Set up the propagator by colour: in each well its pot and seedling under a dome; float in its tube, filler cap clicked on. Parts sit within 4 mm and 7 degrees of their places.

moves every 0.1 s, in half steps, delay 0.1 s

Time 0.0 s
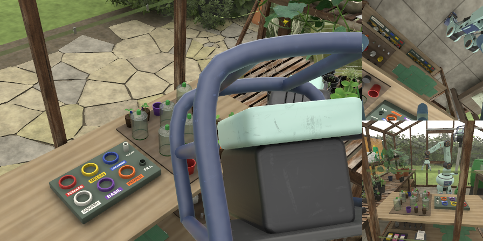C538 R581700453500600500445500417143t500418647i571541647m429541647e548602381

hold
R500494500
R498480500e502480500
R498462502e502460502
R497450505e504448499
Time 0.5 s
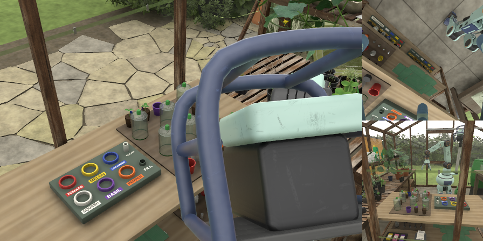C538 R581697453500600500445500417143t500418647i571541647m429541647e548601381

R496450503500500502500e504450497
R498458500e504452499
R502464500500500500500e506454501
R502472500500500498500e507456505
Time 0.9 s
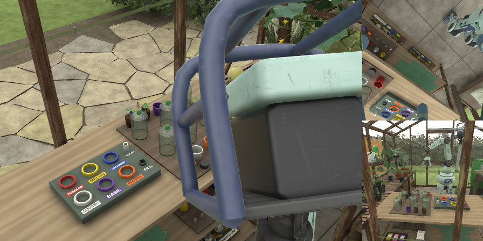C538 R580686454499600501445500417143t500418647i571541647m429541647e549590380

R502486498e507470505
R502500498
hold
hold
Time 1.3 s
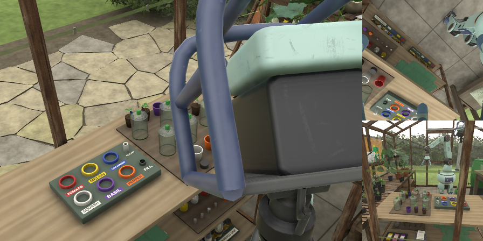C538 R580684454500600501445500417143t500418647i571541647m429541647e550583381

R502498498500500500500
hold
B501499499
B503495498
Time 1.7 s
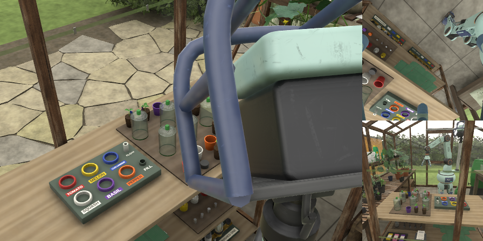C538 R581684453500600500445500417143t500418647i571541647m429541647e550584381

B505491496
R501500504 B507487495
B510484493
B512481491
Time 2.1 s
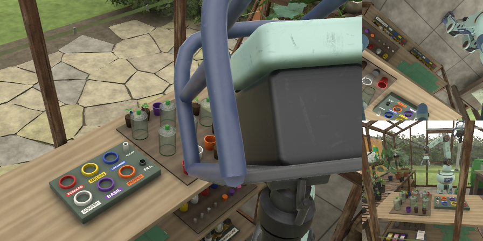C538 R582684458500600501444500417143t500418647i571541647m429541647e551584385

B513477490
B514474489
B516471488
B518469486
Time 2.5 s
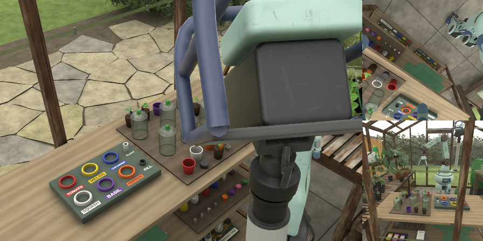C538 R586684469500600501441500419143t500418647i571541647m429541647e552584396

B519467486
B520465485
B520464484
B521463483
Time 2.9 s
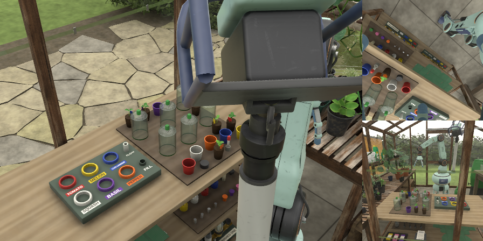C538 R592684484500600501437500422143t500418647i571541647m429541647e555584413

B521462484
B522462484
B521462483
B521462483
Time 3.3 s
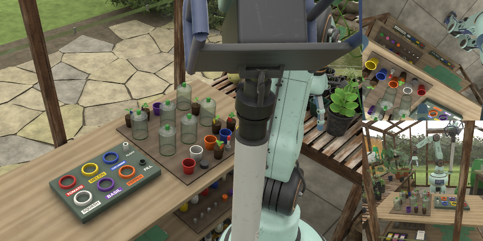C538 R600684501500600501434500425143t500418647i571541647m429541647e559584431

B521464484
B520466485
B519467486
B517469487
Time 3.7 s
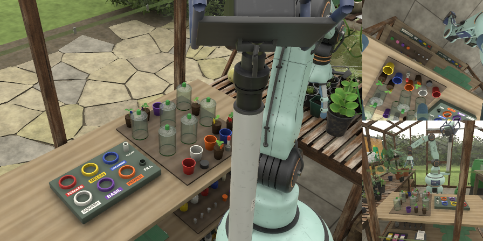C538 R608684517500600500430500429143t500418647i571541647m429541647e564584449

B516471487
B515474488
B513477490
B511480492
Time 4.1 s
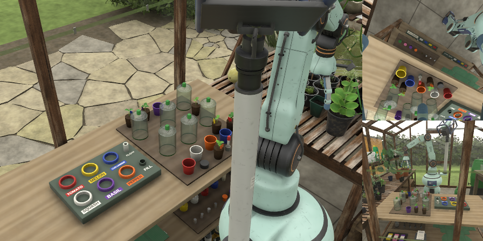C538 R615684528500600500427500431143t500418647i571541647m429541647e568584463

B510484493
B508487494
B505491496
B503495498
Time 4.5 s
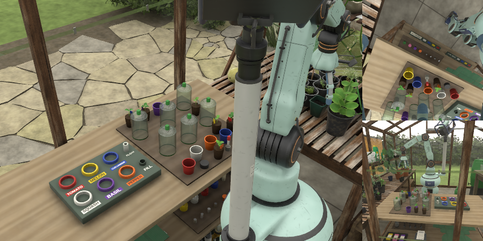C538 R618684535500600500426500433143t500418647i571541647m429541647e571584472

hold
hold
hold
hold
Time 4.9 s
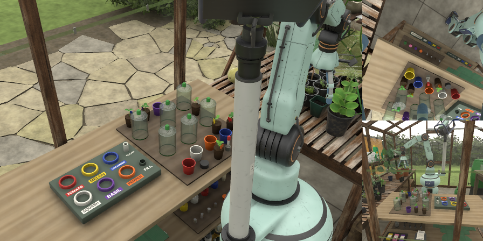C538 R619684535500600501426500433143t500418647i571541647m429541647e572584473

hold
R484508504500504500500t500509500i492495500m508495500
R469516507500508500500t500512500i490494500m510494500
R453522509500512498500t500511500i491495500m509495500
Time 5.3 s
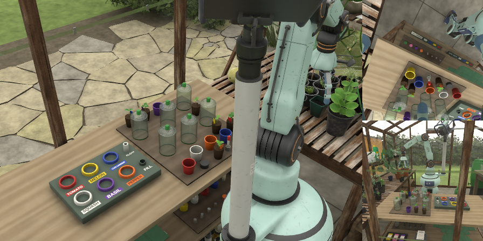C538 R617685536500600501424500434137t500423647i566538647m434538647e571584473

R441526511500518498500t500508499i491495499m509495499
R429532515498524498500t500506500i491495500m509495500
R424536518498530498500t500505500i491495500m509495500
R427536515500532498500t500506500i490494500m510494500
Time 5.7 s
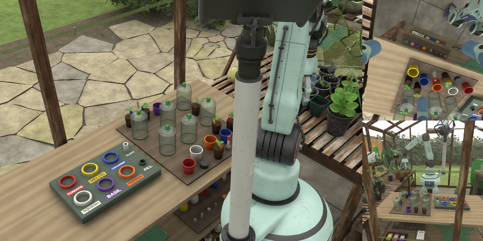C538 R603691539502600499415501447112t500435647i554531647m446531647e568584473

R431532512500532498500t500507500i490494500m510494500
R433530514498532498500t500508500i490494500m510494500
R437530514498532498500t500508500i490494500m510494500
R439530513498532498500t500508500i490494500m510494500
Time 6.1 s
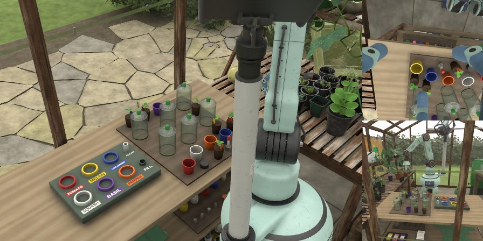C538 R588699542504600497405503469088t500443647i543525647m457524647e566584477

R441530513498530498500t500508500i496498500m504498500
R439532513498532498500t500508500i495498500m505498500
R439532513498532500500t500511500i497498500m503498500
R441532513498532500500t500503500i494497499m506497499
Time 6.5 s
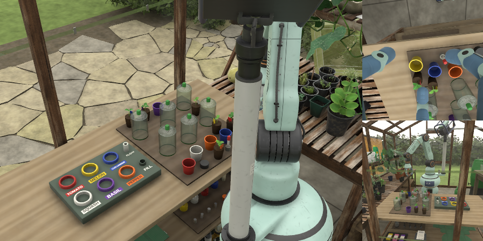C538 R574706545505600494400505493070t500453647i535521647m465521647e563586483

R441534513498532498500t500511498i483490495m517490495
R441536513498532500500t500503499i496498499m504498499
R439538513498532500500t500512498i490494497m510494497
R435540514496532501500t500499501i509505502m491505502
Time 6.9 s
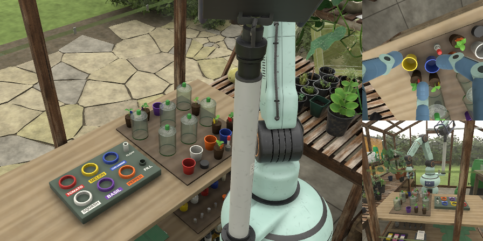C538 R561713548504600491402505518049t500462646i525515645m475515645e559590491

R433542514496530501500
R428544517498530500500
R425546515498530500500
R425550515498528500500
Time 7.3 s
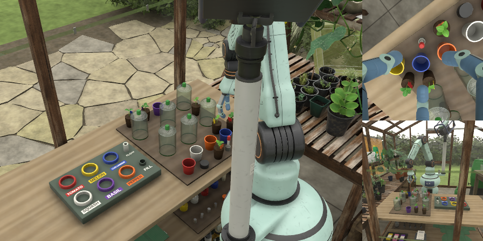C538 R546723552502599488408507540060t500462647i532519646m468519646e553595501

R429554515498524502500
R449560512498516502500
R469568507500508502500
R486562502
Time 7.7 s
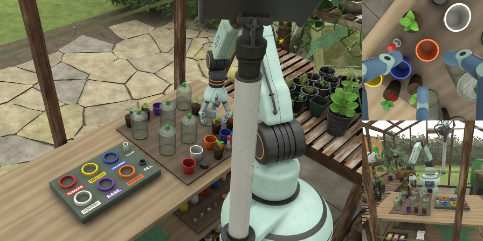C538 R532736554500599486416508553061t500462647i533519646m467519646e546604511

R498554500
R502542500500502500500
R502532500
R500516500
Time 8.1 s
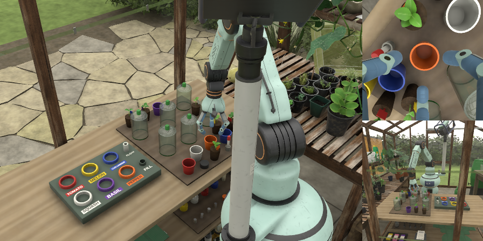C538 R532747555500599486416508554061t500461647i533519646m467519646e543611518

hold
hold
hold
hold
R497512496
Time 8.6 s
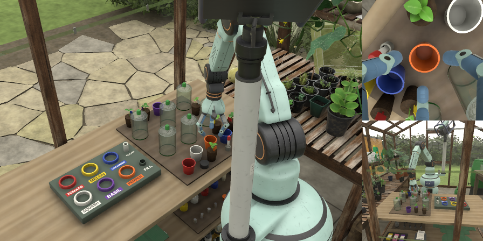C538 R532748555499599486416507554061t500461647i533519646m467519646e543613519

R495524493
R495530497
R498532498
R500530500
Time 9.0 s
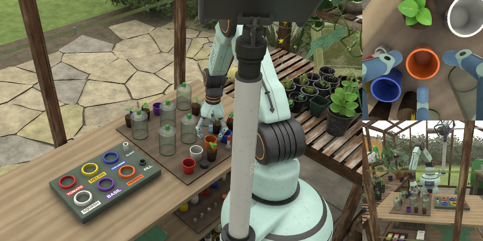C538 R531753554500599486416507554061t500461647i533519646m467519646e541615521

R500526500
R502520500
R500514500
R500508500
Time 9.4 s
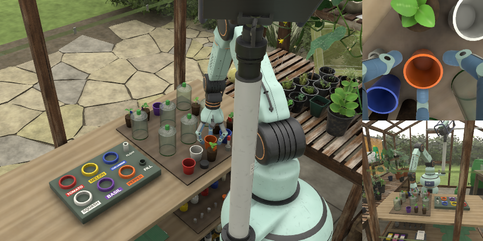C538 R531758554499599486416507554061t500461647i533519646m467519646e540619524

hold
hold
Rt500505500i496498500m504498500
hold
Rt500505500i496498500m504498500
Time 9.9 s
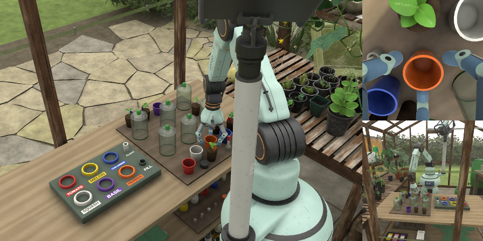C538 R531759554499599486416507554057t500464647i532518646m468518646e540620524

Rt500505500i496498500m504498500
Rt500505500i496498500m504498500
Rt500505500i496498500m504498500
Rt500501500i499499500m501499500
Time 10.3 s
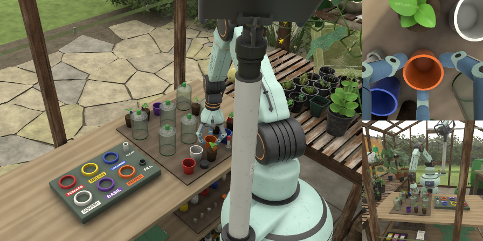C538 R531759554499599486416507554048t500469647i528517647m472516647e540620524

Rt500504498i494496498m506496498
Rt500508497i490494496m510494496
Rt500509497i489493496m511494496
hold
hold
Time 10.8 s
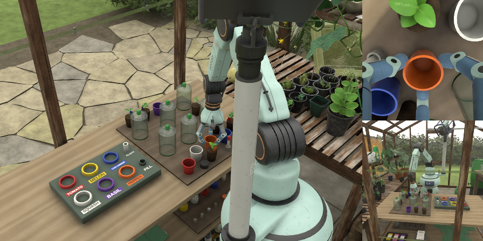C538 R531759554499599486416507554045t500470646i526516646m473516646e540620524

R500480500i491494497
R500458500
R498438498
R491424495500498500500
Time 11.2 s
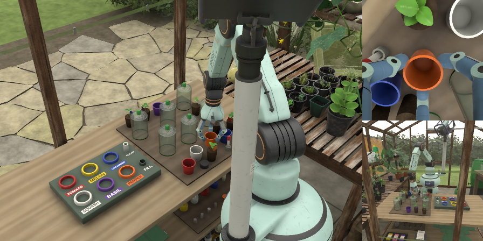C538 R531753554499599486416507554045t500471646i526516646m473516646e541617522

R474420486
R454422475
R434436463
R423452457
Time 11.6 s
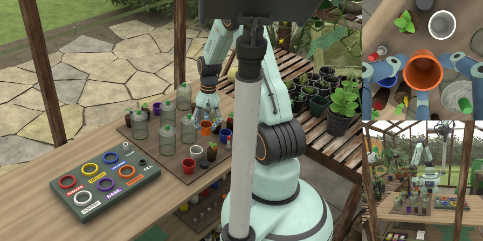C538 R523736550500599487416507554045t500471646i526516646m473516646e541605510

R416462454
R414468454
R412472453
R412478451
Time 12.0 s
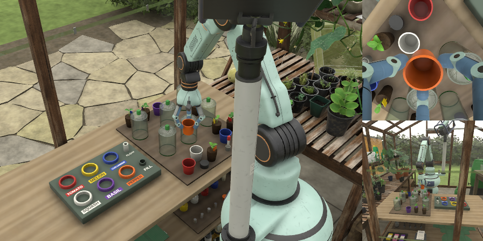C538 R505727540500599487416507554045t500471646i526516646m473516646e535600500

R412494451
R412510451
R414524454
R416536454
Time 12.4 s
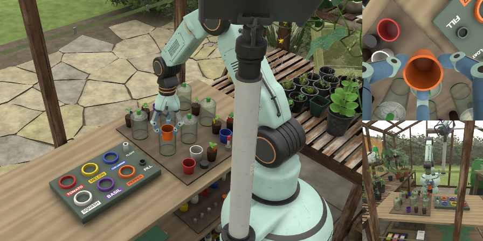C538 R485727529500599486416507554045t500471646i526515646m473516646e526601495

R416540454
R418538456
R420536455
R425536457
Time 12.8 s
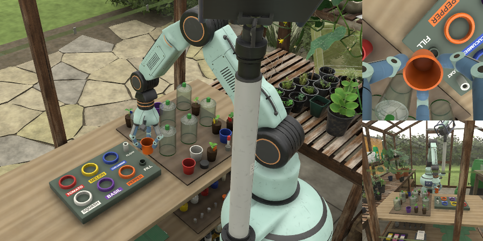C538 R467736519500599486416508554045t500471646i526515646m473516646e514608493

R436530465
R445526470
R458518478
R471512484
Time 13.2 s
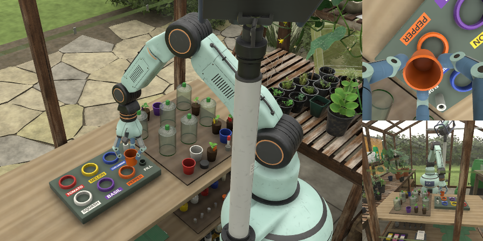C538 R453742512500599486416507554045t500471646i526515646m473516646e504615491

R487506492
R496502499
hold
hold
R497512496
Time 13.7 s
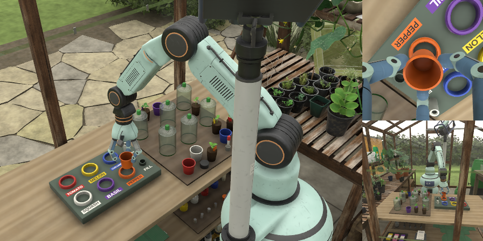C538 R450743510499599486416507554045t500471646i526515646m473516646e501617490

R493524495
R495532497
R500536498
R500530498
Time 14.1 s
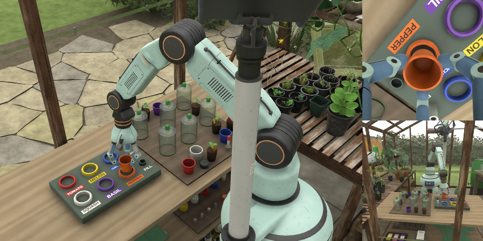C538 R449747509499599486416507554045t500471646i526515646m473516646e499620491

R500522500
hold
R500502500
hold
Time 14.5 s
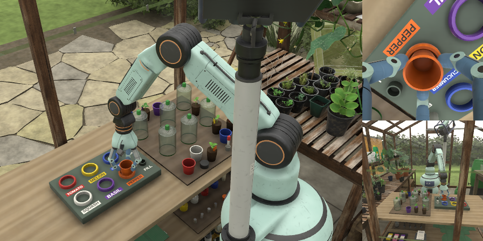C538 R449752509499599486416507554045t500471646i527515646m473516646e497623492

hold
Rt500504499i495498499m505497499
Rt500499500i499500500m501500500
Rt500498500i502501500m498501500
Rt500496500i504502500m496502500
hold
Rt500496500i502501500m498501500
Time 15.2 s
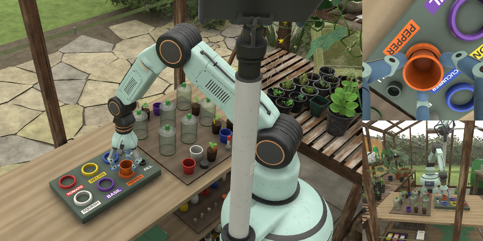C538 R449752509499599486416507554052t500467646i529517646m471517646e497623492

hold
Ri501500500
Rm499500500
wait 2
R500482500t500498500i502501500m498502500
R502460502
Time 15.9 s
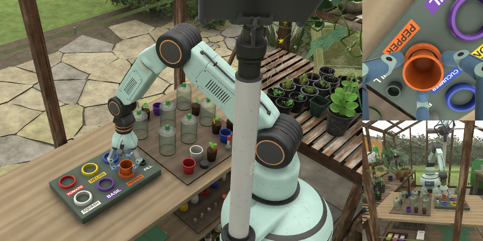C538 R449752509499599486416507554056t500464646i531518646m469518646e497623492

R512442502t500498500i502501500
R529438504500496500500
R560462509500488500500
R589492515500480498500
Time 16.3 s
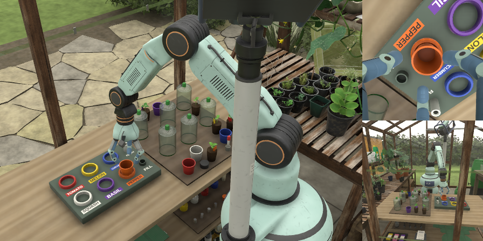C538 R452741510499599486415506553061t500462646i533519646m467519646e503615490

R600508519500474498500
R604510519500470500500
R604512517500468500500
R602516517500468498500
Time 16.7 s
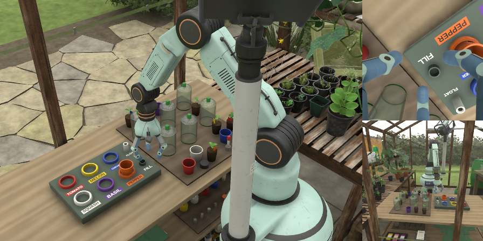C538 R473741513501599486407506536061t500462646i533519646m467520646e512608492

R598518518500470498500
R591518515500472498500
R579516512500478498500
R566514510502484498500
